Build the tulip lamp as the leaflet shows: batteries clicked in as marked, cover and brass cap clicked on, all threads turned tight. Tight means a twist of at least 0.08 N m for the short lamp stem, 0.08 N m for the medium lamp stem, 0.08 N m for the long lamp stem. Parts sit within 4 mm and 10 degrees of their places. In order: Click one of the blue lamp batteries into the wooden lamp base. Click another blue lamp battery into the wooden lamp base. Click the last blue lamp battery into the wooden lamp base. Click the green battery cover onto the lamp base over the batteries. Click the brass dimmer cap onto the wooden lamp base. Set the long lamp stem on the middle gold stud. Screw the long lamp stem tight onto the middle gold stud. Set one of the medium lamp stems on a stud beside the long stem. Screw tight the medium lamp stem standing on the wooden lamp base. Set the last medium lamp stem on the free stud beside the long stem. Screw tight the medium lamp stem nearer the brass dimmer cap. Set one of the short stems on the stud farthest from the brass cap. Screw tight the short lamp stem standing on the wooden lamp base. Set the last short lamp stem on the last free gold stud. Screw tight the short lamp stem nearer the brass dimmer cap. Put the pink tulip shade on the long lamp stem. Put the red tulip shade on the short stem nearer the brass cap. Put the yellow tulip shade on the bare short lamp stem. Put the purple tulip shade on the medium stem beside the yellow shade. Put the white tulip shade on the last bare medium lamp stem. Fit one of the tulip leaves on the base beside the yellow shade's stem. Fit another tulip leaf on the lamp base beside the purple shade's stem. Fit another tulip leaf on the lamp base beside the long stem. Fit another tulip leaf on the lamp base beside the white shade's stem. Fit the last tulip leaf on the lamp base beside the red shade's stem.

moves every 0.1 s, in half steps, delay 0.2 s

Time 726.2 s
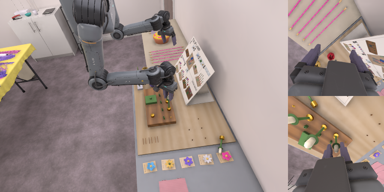C547 R508697424500600500584500446026e420639417 L523680553517599503568490427094e429641547

hold
R500500500500500500500
hold
hold
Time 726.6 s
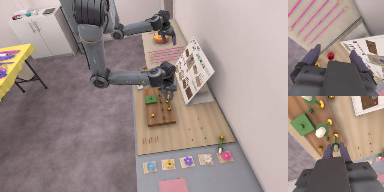C547 R508697424500600500599500483026e421639420 L523680553517599503568490427094e429641547

hold
hold
R500500500500526500500
R500500500500572500500
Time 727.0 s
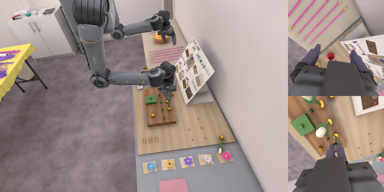C547 R508697424500600500599500483012e421639420 L523680553517599503568490427094e429641547

R500500500500604500500
R500500500500614500500
R500500500500614500500
R500500500500612500500
